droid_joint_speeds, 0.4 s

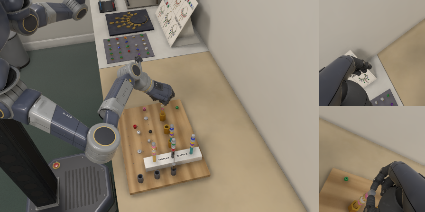R joints 28 70 -91 90 33 -72 84, 572 -63 149, 6 15 -99, 98 -21 3, 3, tips 18 34 106, 19 58 108, 7 45 62, -10 42 56, -22 42 51. L joints 47 77 -28 93 52 -115 13, 505 338 417, 0 0 -100, -100 0 0, 96, tips 15 12 123, 21 -106 124, 4 -106 125, -13 -107 122, -28 -104 102. Torso joints 627. Base. Camera 390 -814 974, 15 65 -74, 97 -23 -1

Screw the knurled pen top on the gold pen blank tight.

[-0.96, -0.09, 0.50, -0.86, -0.19, -1.42, 1.63, 1.00, 0.000, 0.000, 0.000, 0.000, 0.000, 0.000, 0.000, 0.000, 0.000, 0.000, 0.000, 0.000, 0.000, 0.000, 0.000, 0.00, 0.00, 0.00, 0.00, 0.00, 0.00, 0.00, 0.00, 0.000, 0.000, 0.000, 0.000, 0.000, 0.000, 0.000, 0.000, 0.000, 0.000, 0.000, 0.000, 0.000, 0.000, 0.000, 0.000, 0.000, 0.000, 0.000]
